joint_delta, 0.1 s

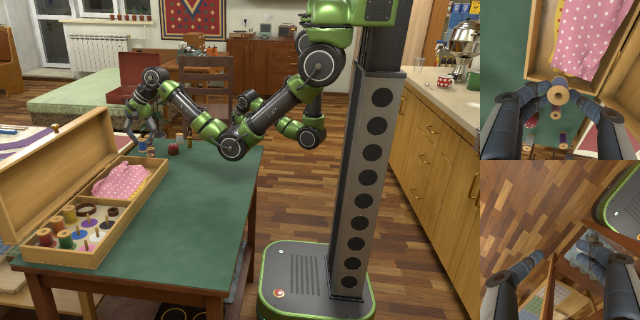R joints 26 -10 125 -14 -77 -159, 399 -406 709, 0 0 -100, -67 74 -1, 50, tips 0 -34 146, 12 32 147, -12 33 147. L joints -13 37 93 -14 -92 -163, 680 113 889, 0 0 -100, 99 16 0, 23, tips 0 20 145, 12 -22 146, -12 -19 146. Torso joints 458. Base. Camera 172 1264 1371, 12 -90 -42, -99 -14 1

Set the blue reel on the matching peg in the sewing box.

R500500500499500500501t500500500i500500500m500500500 L560485537503479491485t500492497i500507498m500506498 B500500500
